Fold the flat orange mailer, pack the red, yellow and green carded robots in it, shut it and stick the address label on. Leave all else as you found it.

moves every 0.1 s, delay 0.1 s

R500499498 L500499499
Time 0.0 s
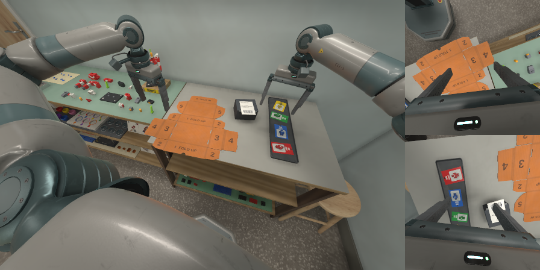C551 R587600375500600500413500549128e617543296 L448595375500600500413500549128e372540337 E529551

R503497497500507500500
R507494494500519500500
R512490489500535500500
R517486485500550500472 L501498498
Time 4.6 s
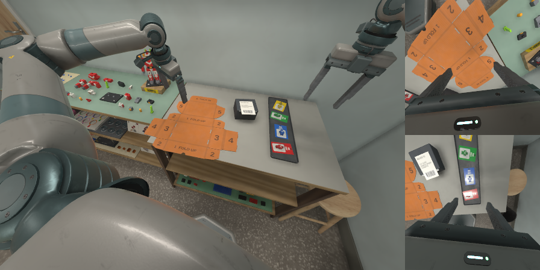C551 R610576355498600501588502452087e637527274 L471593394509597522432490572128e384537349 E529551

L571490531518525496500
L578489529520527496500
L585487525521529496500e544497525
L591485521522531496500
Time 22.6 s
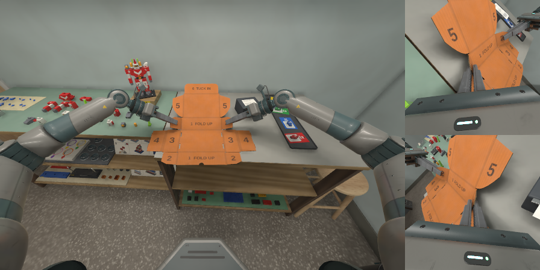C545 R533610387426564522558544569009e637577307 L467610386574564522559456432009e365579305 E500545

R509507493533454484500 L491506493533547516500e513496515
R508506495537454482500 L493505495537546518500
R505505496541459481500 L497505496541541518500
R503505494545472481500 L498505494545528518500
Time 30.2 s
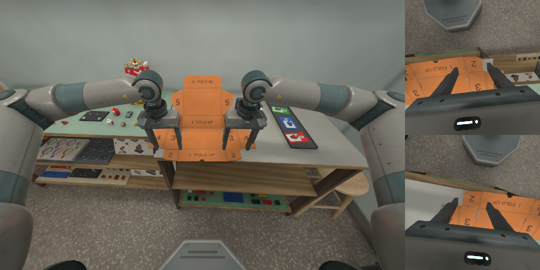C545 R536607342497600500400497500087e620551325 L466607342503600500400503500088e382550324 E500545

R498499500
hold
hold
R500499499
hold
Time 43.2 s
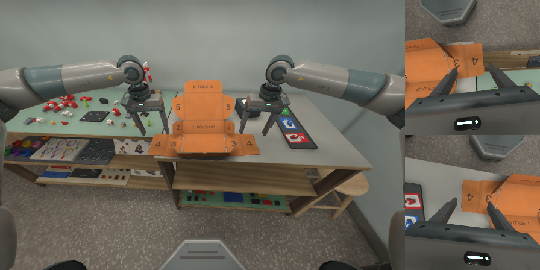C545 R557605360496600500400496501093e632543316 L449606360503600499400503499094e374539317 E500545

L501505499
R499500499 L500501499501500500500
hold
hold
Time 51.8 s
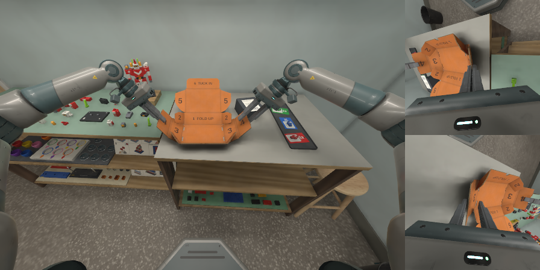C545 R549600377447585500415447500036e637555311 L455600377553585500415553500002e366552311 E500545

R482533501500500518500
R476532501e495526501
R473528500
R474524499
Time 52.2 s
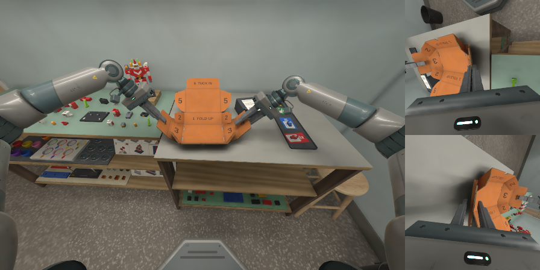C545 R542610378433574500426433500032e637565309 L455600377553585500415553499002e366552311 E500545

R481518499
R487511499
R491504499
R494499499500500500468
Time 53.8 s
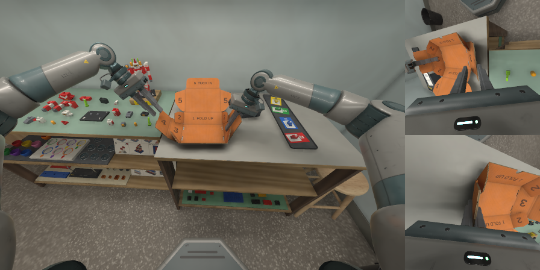C545 R531613378474597500403474500003e615552329 L452587383546589497411546501030e376541319 E500545

R496498499500500478500 L539527543513518509500
R498499499500500486500 L534537540516520502500
R499499499500500493500 L524531528513515500500
R500499499 L514518515
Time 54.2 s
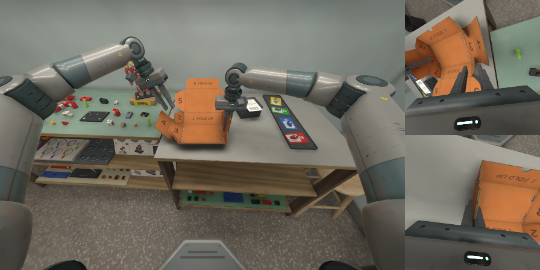C545 R530613378499600500400499500003e604543334 L464596396537593500409536523030e389545328 E500545

L506505505504503500500
hold
hold
hold
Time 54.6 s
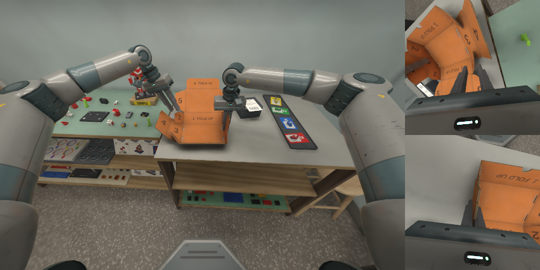C545 R530613378500600500400500500003e603542334 L466598399537593503411534529030e390546329 E500545

L503511503498501500500
L506521505496501501500
L509529505494502502500
L510527503494502502500
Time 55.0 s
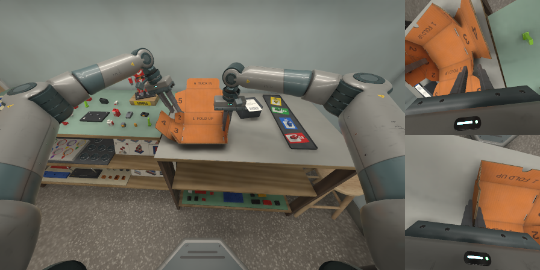C545 R530613378500600500400500500003e603542334 L467603400537593500411535529030e392547330 E500545

L509521500
L507514498497501501470
L507506497
R500499499500498499500 L507500496500500501500
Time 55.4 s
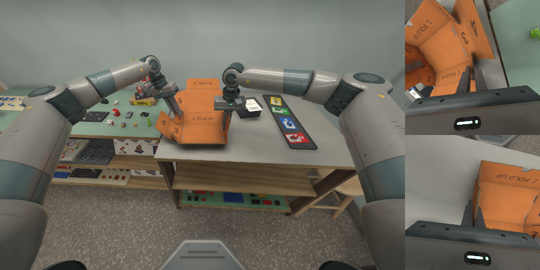C545 R529613378499600500400499500003e603542334 L470609400536593495411536529004e398551333 E500545

R502500499500489499500 L504501494506496505500
R501500499500478499500 L504500492512493509500
R500499498500471499500 L505500489519489512500
R500499498500470500500 L505500487523487514500
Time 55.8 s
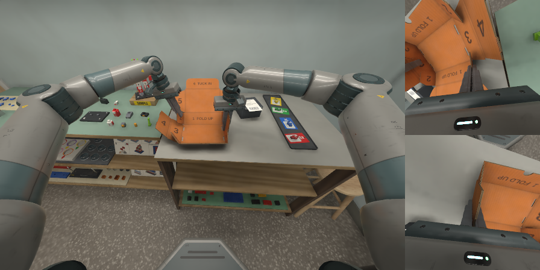C545 R530613378500600500401500489005e603543334 L472609399531595504408529526002e396550332 E500545

R500499498500478500500 L506502486525485514500
L506503486525484513500
L506505487525483512500
L506506487525483510500
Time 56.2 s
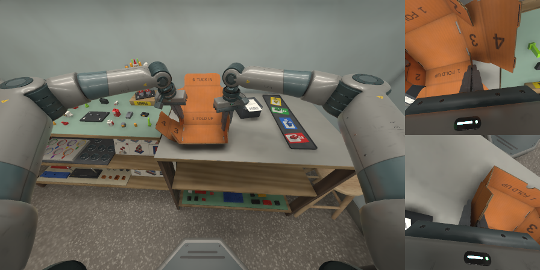C545 R530613378500600500405500470009e603543334 L474608394510591539401506511002e391543330 E500545

L504507488525487506500
L502509489524493503500
L501510489524498501500e498517500
L500510490523500500500
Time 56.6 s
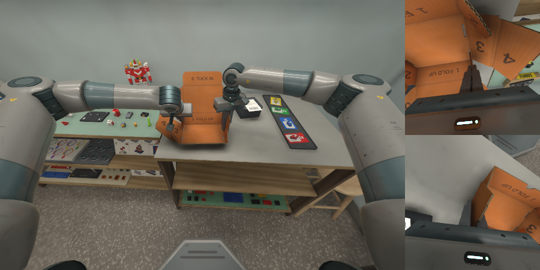C545 R530613378499600500405499470010e603543334 L475609391500575566400500499002e392545331 E500545

L500510492518500500500
R499499498500498499500 L500508495511500500500
R499499498500509499500 L500507497
R498499498500521499500e495496502
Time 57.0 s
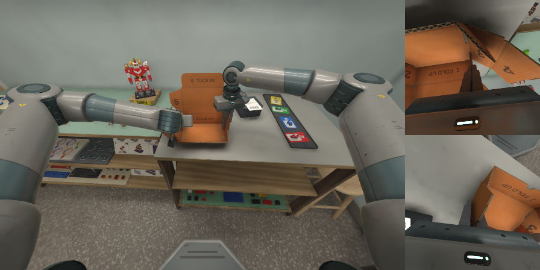C545 R530612378500600501404500472009e603542335 L475609389500562579400500499002e393549331 E500545

R498499498500525500500
R498499498500522500500
R499500499500514500500
hold
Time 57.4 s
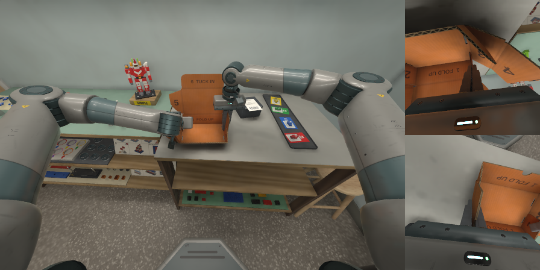C545 R529612378500600500400500498005e603542335 L475609389500561579400500499002e393549331 E500545

hold
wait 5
R500500501
hold
hold
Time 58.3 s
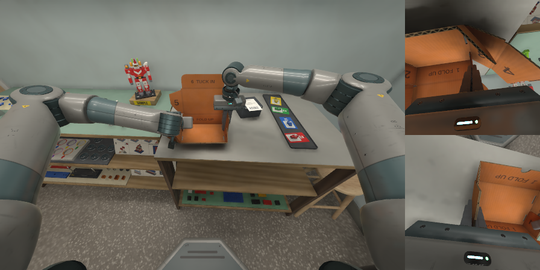C545 R529612378499600500400499499005e602542335 L475609389500561579400500499002e393549331 E500545

hold
L500505499498500500520
hold
L500503500499500500500
hold
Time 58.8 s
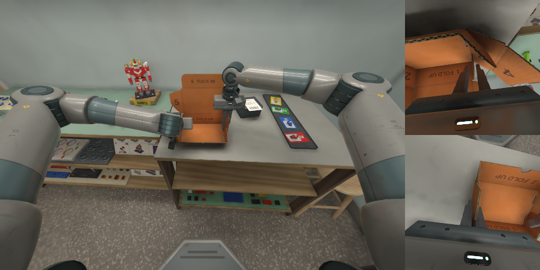C545 R529612378499600500400499500005e603542334 L475611388499562578400500499022e393550331 E500545

L500496498
L500485494
L499473487498500499500
L495465471491496493500
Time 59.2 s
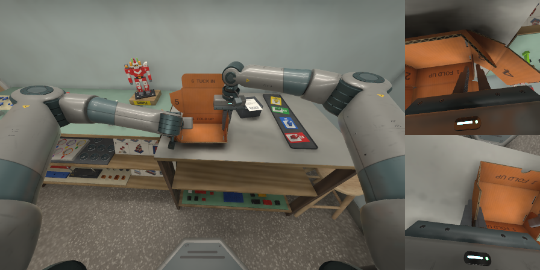C545 R529612378499600500400499500005e603542334 L475609388500562578400500499022e392547330 E500545

L490466454481491486500
L485474440471486479500
L483484433465484475506
L484491436465484475500
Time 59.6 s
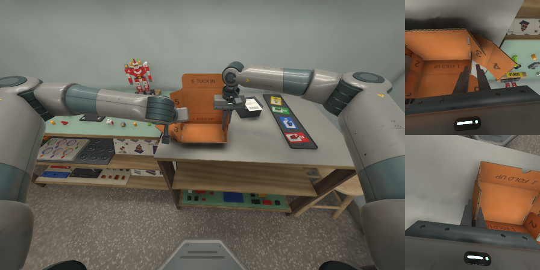C545 R529612378499600500400499500005e602542334 L471599373504577563402515488022e383541324 E500545

L487495445469486478500
L492497463479491485500
hold
hold
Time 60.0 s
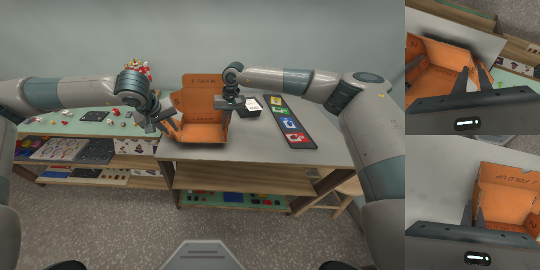C545 R529612378499600500400499500005e603542334 L467597357516591538410530467028e373541317 E500545

hold
hold
L500499499
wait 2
L503510504500498501500
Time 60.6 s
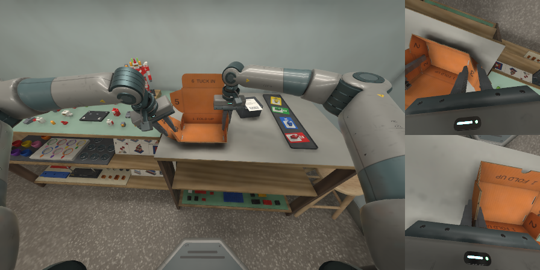C545 R529612378499600500400499500005e603542334 L467597356517592536411530466028e373542317 E500545

L505521510500497503500
L506528512504496505500e518511515
L506527511509496506500
L504521507511497505500
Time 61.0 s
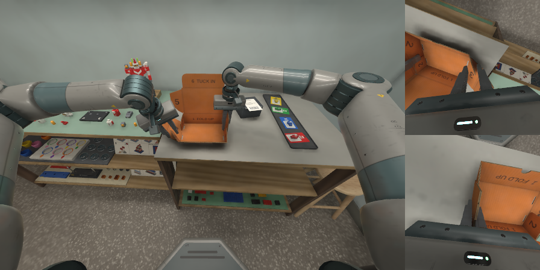C545 R529613378499600500400499500005e603542334 L469605360511591539411527463028e377545321 E500545

L504514505509498503472
L504506504
R501499499500501499500 L506501504502500501500
R502500500500507499500 L505502505495504504500
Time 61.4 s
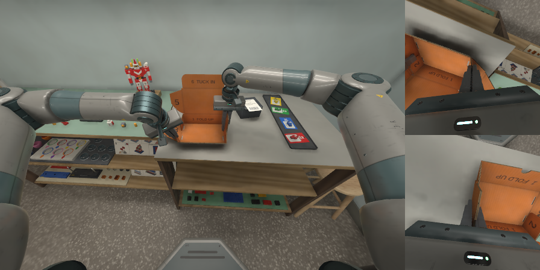C545 R529613378499600500400499500005e603543335 L470608361509588547411528465002e380547323 E500545

R501500499500515499500 L506502508490508508500
R501500499500519500500 L507503511484514512500
R500500500500520500500 L508504511480518513500
R499499500500515500500 L509506511478521512500
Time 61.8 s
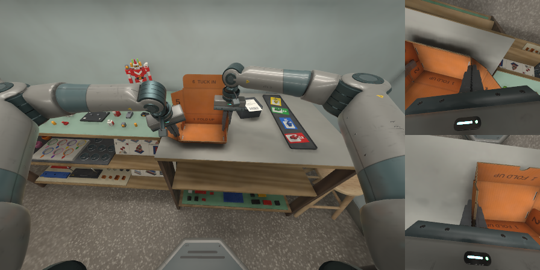C545 R530613378500600500401499514007e603543335 L472608365506595532404515475002e385544326 E500545

R499499501 L509508511477522511500
L508509510477520508500
L507511509477515505500
L505513508478509503500
